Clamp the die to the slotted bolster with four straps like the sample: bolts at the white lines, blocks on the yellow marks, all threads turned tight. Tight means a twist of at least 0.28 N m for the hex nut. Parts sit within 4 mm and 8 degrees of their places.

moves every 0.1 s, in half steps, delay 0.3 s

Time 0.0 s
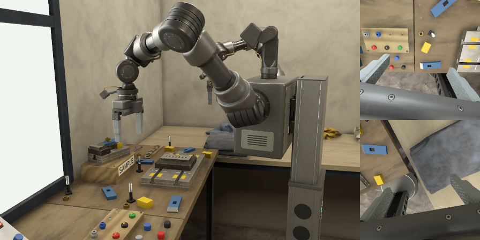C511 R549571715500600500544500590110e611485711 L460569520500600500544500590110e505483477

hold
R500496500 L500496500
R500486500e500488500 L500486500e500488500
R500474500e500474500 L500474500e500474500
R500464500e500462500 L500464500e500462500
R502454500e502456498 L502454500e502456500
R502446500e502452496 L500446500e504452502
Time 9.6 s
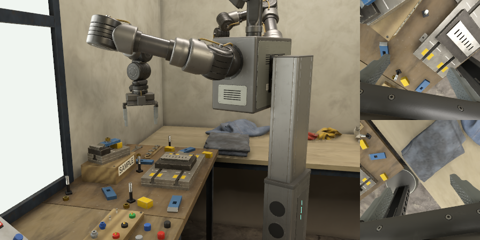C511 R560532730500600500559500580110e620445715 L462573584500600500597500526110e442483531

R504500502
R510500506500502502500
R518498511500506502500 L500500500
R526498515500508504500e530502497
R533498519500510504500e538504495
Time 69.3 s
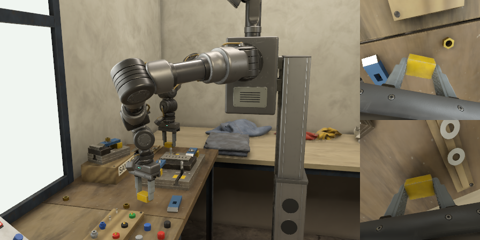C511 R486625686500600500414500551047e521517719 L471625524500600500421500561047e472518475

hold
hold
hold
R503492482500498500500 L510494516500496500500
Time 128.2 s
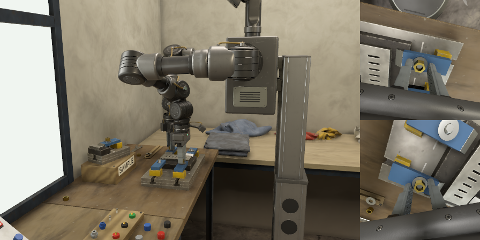C511 R490612631500600500558500419030e494505679 L504612581500600500494500400030e462512549

hold
R500500500498500500500
hold
R500500500500500500500
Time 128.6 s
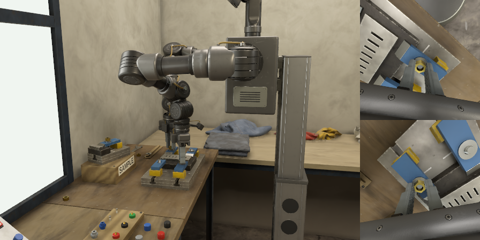C511 R490612631501600500577500436018e494504678 L504612581500600500520500402018e462513549

R500500500500508500500 L500500500500508500500
R500500500500548500500 L500500500500548500500
R500500500500592500500e502514506 L500500500500590500500
R500500500502610500500 L500500500498610500500
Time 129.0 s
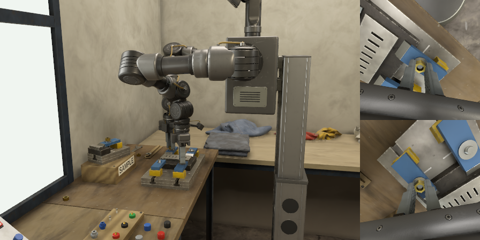C511 R490612631501600500576499435018e494504679 L504612581500600500518500402018e462513549

R500500500502614500500 L500500500500614500500
R500500500502614502500 L502500498500614500500e500488506
R500500500500616502500 L502500498500616500500
R500500500500616500500e502512506 L502500500500616500500
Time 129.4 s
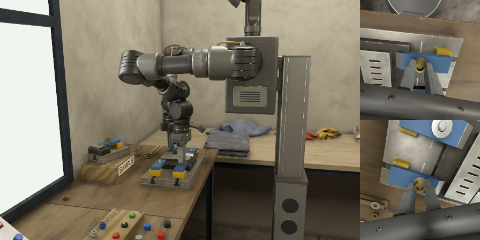C511 R490612631501600500510500401018e495507681 L503612582500600500446500416018e462512549

R500500500500618500500 L502500500500618500500
R500500500502616500500 L500500500500618500500
R502500500502616500500 L500500500500616500500
R502500500500616500500 L500500498500614500500e502490502
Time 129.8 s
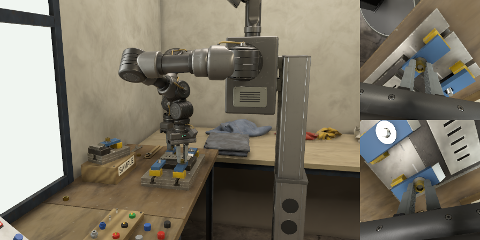C511 R490612631500600499431500428018e496511683 L504612582500600500401500487018e462510551

R502500500500616500500 L500500498500616500500
R502500500500614500500e502512502 L500500500498614500500
R502500498500616500500 L502500500500616500500
R500500498500616498500e500504498 L502500500500616500500
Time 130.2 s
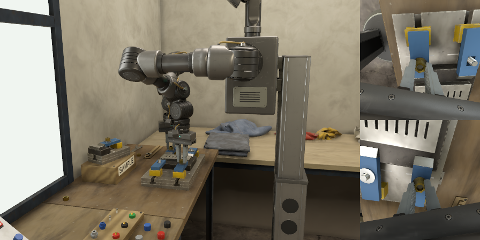C511 R490612631500600500400500506018e497515685 L503612581500600500426500567018e462509551

R500500498500616498500e498494496 L500500500500616500500
R502500500500618500500 L500500500500616500500
R502500500500608500500 L500500500500606500500e500492508
R502500500500568500500 L500500500500568500500
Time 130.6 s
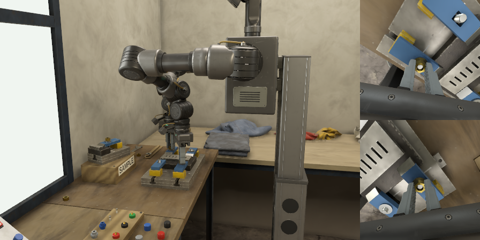C511 R490612631500600500440500580018e497516684 L504612581500600500503500600018e463508552

L500500500500526500500
hold
R500500500500500498500
hold
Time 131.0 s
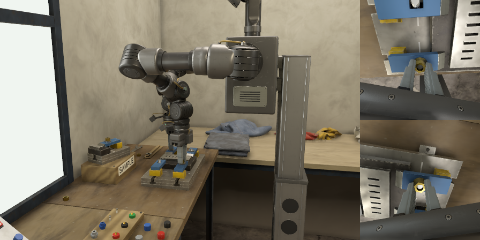C511 R490612631499600500487500599018e497518685 L504612581500600500552500586018e463507552

hold
R502500500498500500512 L500500500500500500512
hold
hold
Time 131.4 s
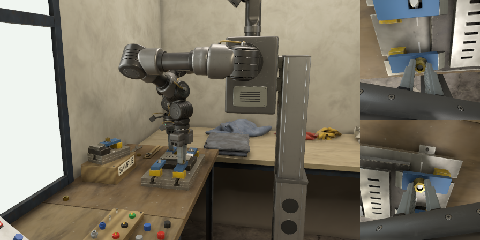C511 R490612631500600500487500599018e497518685 L504612581500600500552500586018e463507552

hold
R500500500502492500500 L500500500500492500500
R500500500500450500500e496486492 L500498500500450500500
R500500500500406500500 L500498500500406500500
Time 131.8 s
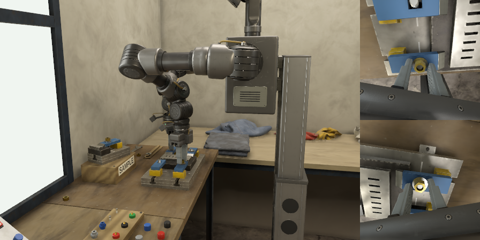C511 R490612631500600499487501599030e497518686 L504612581500600500552500586030e463507552

R500498498500386498500 L502500500500386500500
R500498498500380498500 L502500500500380500500
R500500500500380500500e496480492 L500500500500380500500e500504500
R500500502500380500500 L500500500500380500500
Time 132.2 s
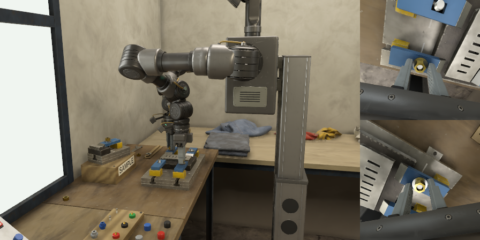C511 R490612631500600500435500576030e497515684 L504612581500600500496500600030e463509551

R500500500498380500500 L500500500500378500500
R500500500498380500500e496478490 L500500500500378500500e498504498
R502500500500382500500 L500500500500382500500
R500498498500380500500 L500500500500382500500
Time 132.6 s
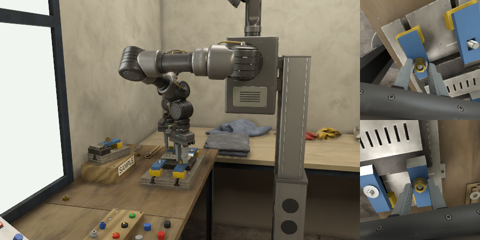C511 R490612631500600500400500496030e496512683 L504612581500600500419500558030e462510551

R500500498500382500500 L500500500500382500500
R500500502500380500500e496480488 L500500500500380500500e498504498
R500498500500380500500 L502500500500380500500
R500498500500380500500 L502500500500380500500
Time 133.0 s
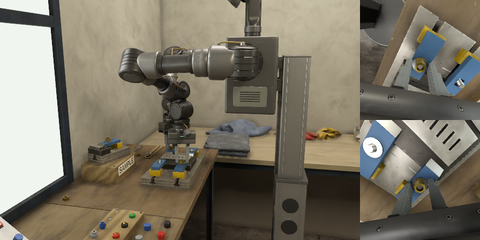C511 R490612631500600500440500420030e495508681 L504612581500600500403500474030e462511550

R500500500500380500500 L500500500500380500500e500504498
R500500500498380498500e500498500 L500500500500380500500
R502500500500382498500 L500500500500382500500
R502502502500380500500e502506504 L500500500500380500500
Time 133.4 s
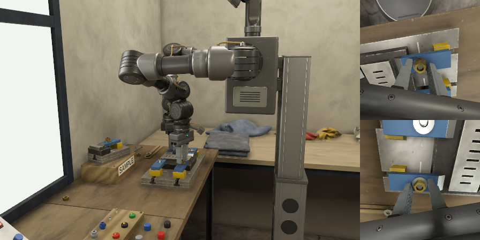C511 R490612631500600500527500404030e494503678 L504612581500600500461500408030e462512549

R500500500498382500500 L500500500500382500500
R500498500498382500500 L500498500500382500500e500500500
R498496500500380500500e500498502 L500498500500380500500
R500500500500382500500e500510504 L502502500500382500500
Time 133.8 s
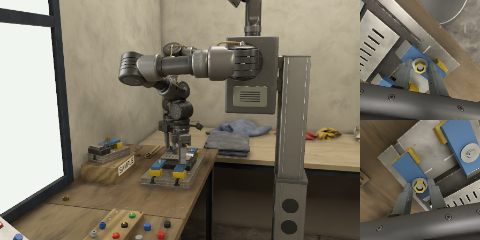C511 R491612631500600500591499460030e494504678 L504612581500600500547500412030e462514548

R500502500500394500500 L502500500500394500500
R500500500500418500470 L500500500500418500470
R502502500500452500500 L500502500500452500500
R500498498500482500500 L498498500500482500500
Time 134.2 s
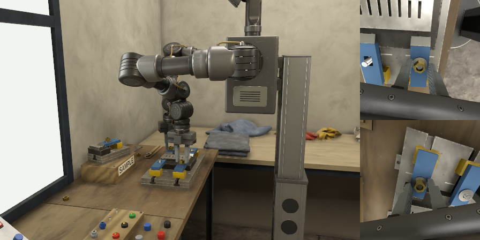C511 R490612631500600500591500542030e494503678 L504612581500600500597500477030e462514548

hold
R500500500500508500500 L500498500500508500500
R500500500500550500500 L502500500500552500500
R502500500500596500500 L500500500500596500500
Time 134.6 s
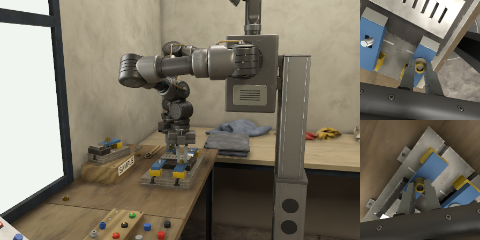C511 R490612631500600500579500561018e494502677 L504612581500600500600500499018e462515548

R502500500500616500500 L500500500500616500500e498490504
R502500500500620500500 L500498500500620500500
R502500500500620500500 L500498500502620502500
R500500500500620500500e502516510 L500498500502620502500e502490506
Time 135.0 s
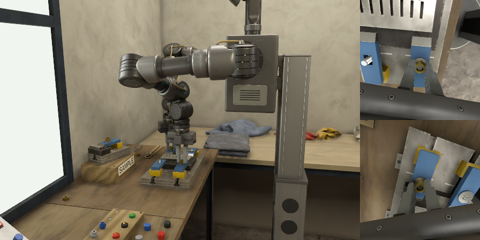C511 R490612631500600500600500507018e495506680 L504612581501600500583499444018e462515548

R500500500500622500500 L500500500500620502500
R500500500500620500500 L500500500500620502500
R500500500500620500500 L500500500500620500500
R500500500500620500500e502514506 L500500500500620500500e500492502
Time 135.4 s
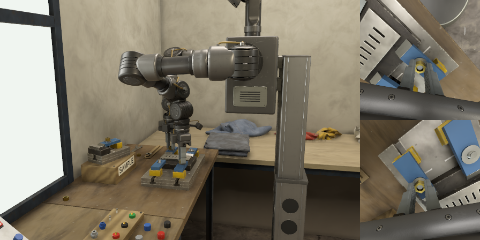C511 R490612631500600500568500426018e495510682 L504612581500600500507500400018e462513549

R500500500502620500500 L500500500500620500500
R500500500502620500500 L500498500500620502500
R500500500500620500500 L500498500500620500500e498492502
R500500500500622500500 L500500500500622500500
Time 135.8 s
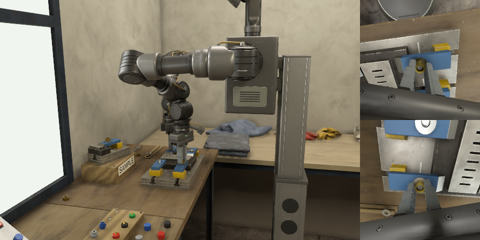C511 R490612631500600500496500400018e496513684 L504612581500600500435500424018e462512549

R500500500502622500500e502510502 L500500500500622500500e500492506
R502500500502620500500e496488492 L500500500500620500500
R502500500502618500500 L500498500500618500500
R500500500500620500500 L500498500500620500500
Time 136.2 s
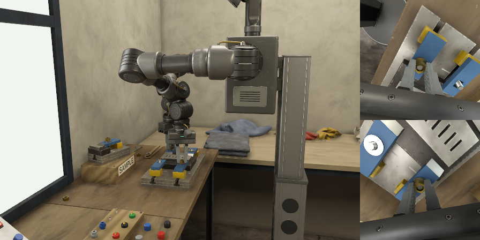C511 R490612631500600500413500451018e497518685 L504612581500600500401500516018e462511551

R500500500500620500500e500498500 L502498500500620500500e500492506
R502500500500612500500e496486492 L502500500500612500500
R502500500500570500500 L502500500500570500500
R502500500500526500500 L502498498500526498500
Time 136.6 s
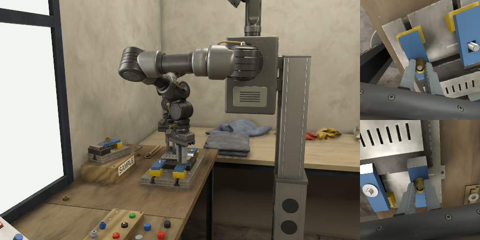C511 R490612631500600500407500537018e497517685 L503612581500600500450500587018e463509551

hold
hold
R502500498500500500512 L502500500500500500512
hold
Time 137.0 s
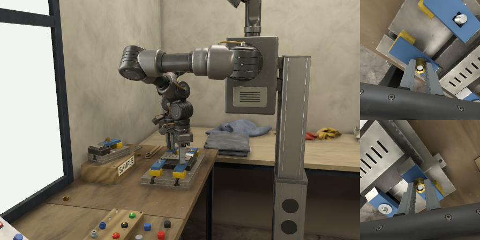C511 R490612631500600500423500564018e497516685 L503612581500600500479500598018e463509551

hold
R500500500
R500500500500492498500 L500500500500492500500
R500500500500450498500 L498500500500450500500
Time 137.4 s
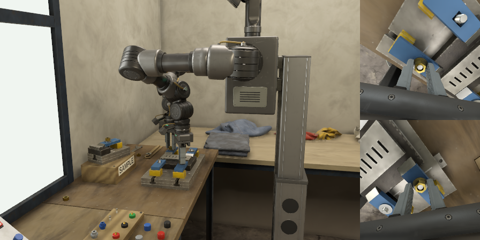C511 R490612631500600500423500564030e497516685 L504612581500600500479500598030e463509551

R498500500500406500500 L500500500500406500500
R498498500500386500500e496480494 L500500500500386500500e500502500
R500498500500380500500 L500500500500380498500
R502500500498380500500e496478490 L500498500500378500500
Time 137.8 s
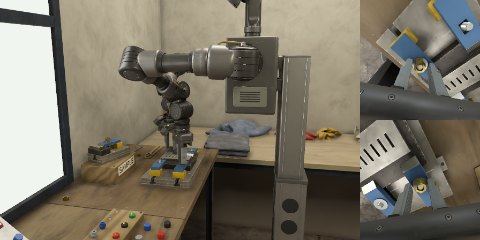C511 R490612631500600500405500533030e497515684 L504612581500600500446500584030e463510551

R502500500498380500500 L502500500500380500500
R500498500500380500500 L500500500500382500500
R500500500500380500500 L500500500500380500500e498506496
R500500500500382500500 L500500500500380500500
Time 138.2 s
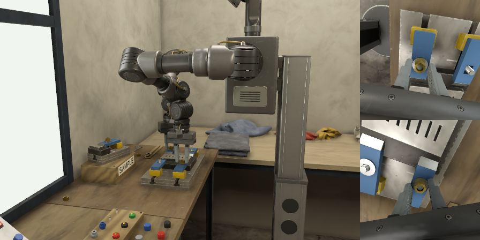C511 R490612631500600500415500447030e496511682 L504612581500600500401500511030e462511550

R500500500500380500500e496476486 L500500500500380500500
R500498502500382500500 L500498500500382500500
R500498500498380500500 L500500500500380500500e500500500
R500500498498380498500 L502500500500380500500
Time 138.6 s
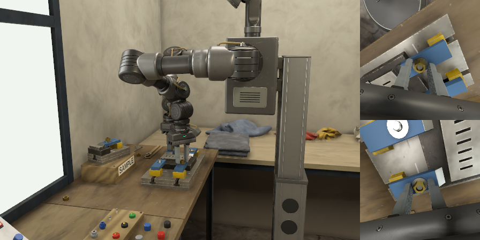C511 R490612631500600500488500401030e495507680 L504612581500600500429500429030e462512549

R500500500500378500500e500500500 L500500500500380500500
R502500502500380500500 L500500500500380500500
R500500500500380500500 L500500500500380500500
R498500498500380500500e500502502 L500500500500380500500e498504496
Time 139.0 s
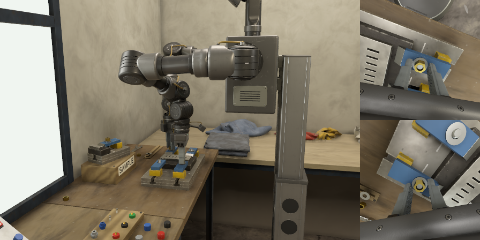C511 R490612631500600500571500429030e494504678 L504612581500600500511500401030e462513549

R500500500500384500500 L500500500500384500500
R502500502500414498500 L500500500500412500500
R502500500500446500470 L502500500500444500470
R500500500500472500500 L500500500500472500500
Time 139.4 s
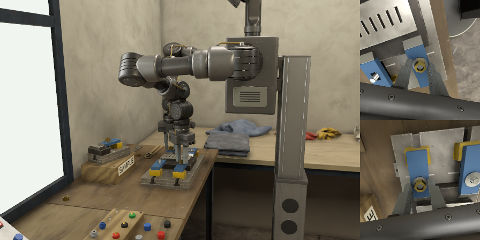C511 R490612631500600500600500510030e494504678 L503612581500600500584500446030e462514548

L500500500
hold
hold
hold
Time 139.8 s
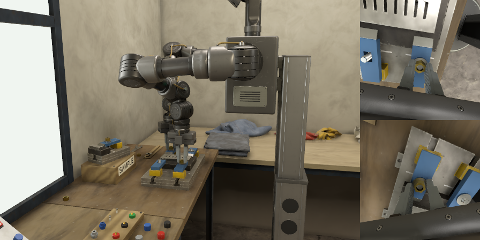C511 R490612631500600500594500535019e494503678 L504612581500600500595500470018e462515548

R500500500500508500500 L500500500500508500500
R500500500500550500500 L500500500500550500500e498490502
R500500500500594500500 L500500500500594500500
R500500500500614500500 L500500500500614500500
R500500500500618500500 L500500500500616500500
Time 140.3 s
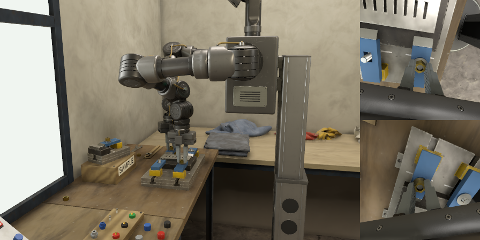C511 R490612631500600500595500533018e494503678 L504612582500600500594500467018e462515548

R502500500500620500500 L500500500500618502500e500494506
R502500500502618500500 L500500500500618502500
R500500500502618500500e502514506 L500500500500620502500
R500500500500620500500 L500500500500618500500e500492504
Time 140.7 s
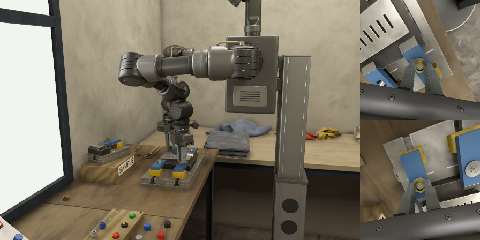C511 R490612631500600500585499447018e495509681 L504612581501600500535500406018e462514548

R500500500500620500500 L500500498500618500500
R500500500500618500500 L500500500500618500500
R502500500502618500500 L500500500500618500500e498490504
R502500500502616500500 L500500500500616500500
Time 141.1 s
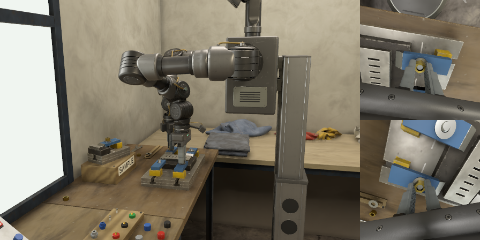C511 R490612631500600500513500401018e496512683 L504612581500600500450500413018e462512549

R500500498500620500500e502512502 L500500500502618500500
R500500498500612500500 L500500500502610500500
R500500498500568500500 L500500500502568500500
R500500498500526500500
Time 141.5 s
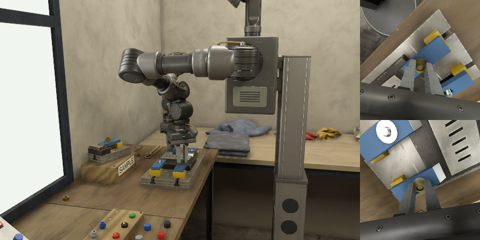C511 R490612631500600500431500427018e497516685 L504612582500600499401500484018e462511550

L500500500500506500500
hold
R500500498500506500500
hold
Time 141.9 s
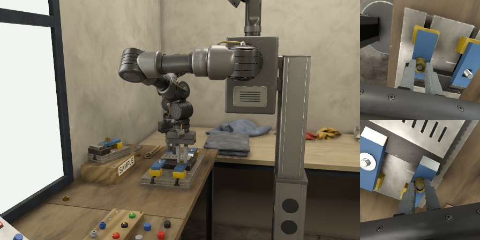C511 R490612631500600500409500459018e497517685 L504612582500600500403500524018e462511550

L500500500500506500500
L500500500500536500500
L500500500500570500500e500492506
L500500500502586500500
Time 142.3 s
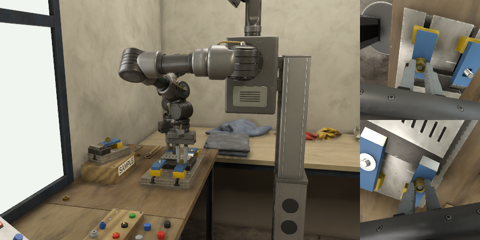C511 R490612631500600500409500459018e497517685 L504612582500600500404500526018e462511550

L500500498502582500500
L500500498500554500500
hold
hold
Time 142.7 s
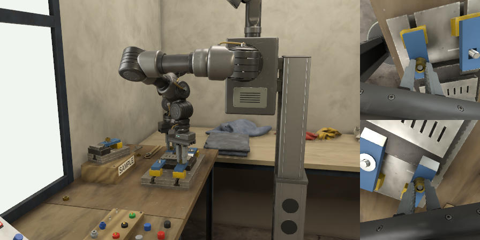C511 R490612631500600500408500460018e497517685 L504612582500600500432500573018e462510551

hold
L500500498500550500500
L500500498500590502500e502492508
L500500498500568502500
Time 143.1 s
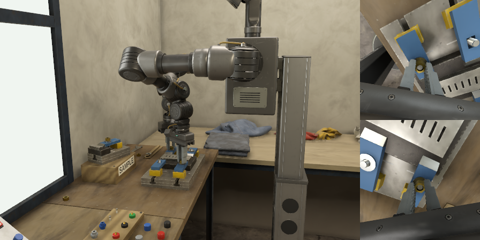C511 R490612631500600500408500460018e497517685 L504612582500600500438500579018e462510551

L500500498500528500500
hold
hold
R500500498500504500512 L500500498500504500512
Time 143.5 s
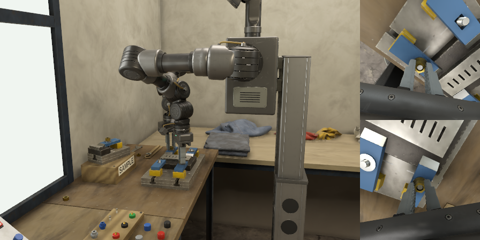C511 R490612631500600500408500460018e497517685 L504612582500600500475500597018e463509551

hold
hold
hold
R500496500 L502496500
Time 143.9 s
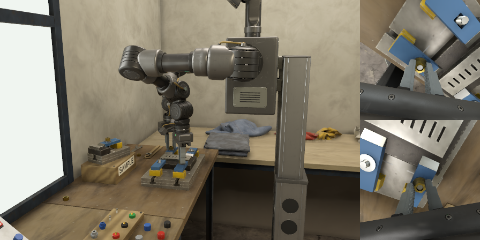C511 R490612631500600500408500461030e497517685 L504612581500600500476500597022e463509551

R502478502 L502476502
R500460502e498456502 L498458500500498500500
R492454510500504500500e498438504 L490452496500486500500
R481464519500510498518e504450512 L476460489500470500507
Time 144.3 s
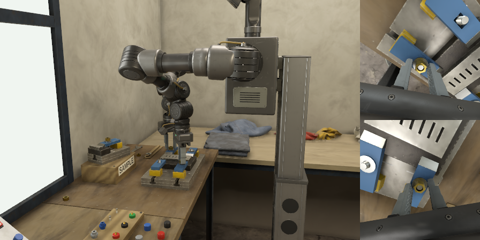C511 R490611631500600500408500462030e497517685 L504612581500600500477500597030e463508551

R461492541500522498500 L447480477500438500500
R442520560500534500500 L423496470500410500500
R434542570500538500500 L411504464500396500500e486494410
R436554570500538500500 L409508463500392500500e490498412
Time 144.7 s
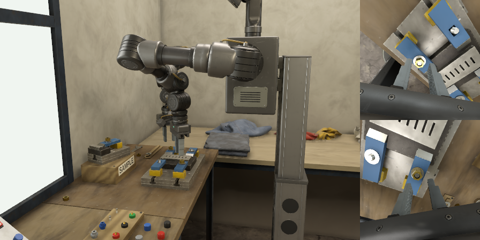C511 R486603635500600500405500470040e498507688 L498602579500600500453500588037e461499544

R438556570500538500500 L409508461500392500500e496506422
R440556568500536502500 L413506462500392500500e498504426
R442552564502536502500 L411504462500392500500
R448548557502532502500 L411504462500392500500
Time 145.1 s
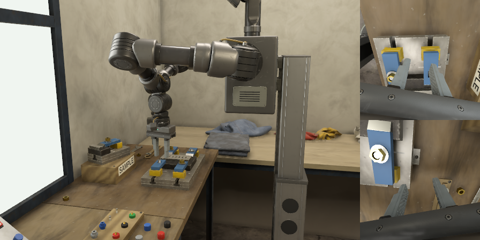C511 R472614650501600499400501498048e501514694 L478604571500600500404500528037e459499525

R459536543500524502500 L409506463500390502500
R475522527500514500500 L409506463500390502500
R488508510 L411506462500392500500
R498502502500502502500 L413506462500394500500e501514476
